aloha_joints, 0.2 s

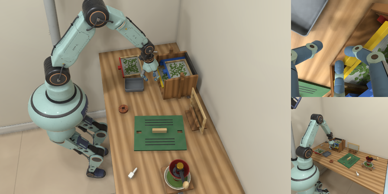R joints -20 27 110 -10 26 15, 466 167 95, 17 3 -98, 96 21 18, 37, tips 0 -42 147, 17 9 147, -16 9 146. Torso joints 269. Base. Camera 436 -863 1164, -1 63 -77, 100 1 -1
[-0.345, 0.469, 1.913, -0.169, 0.454, 0.268, 0.26, 0.000, -0.042, 0.147, 0.017, 0.009, 0.147, -0.016, 0.009, 0.146, 0.269, 0.000, 0.000, 0.000]

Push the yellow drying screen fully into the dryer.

[-0.337, 0.523, 1.809, -0.149, 0.504, 0.239, 0.26, 0.000, -0.042, 0.147, 0.017, 0.010, 0.146, -0.016, 0.009, 0.146, 0.269, 0.000, 0.000, 0.000]
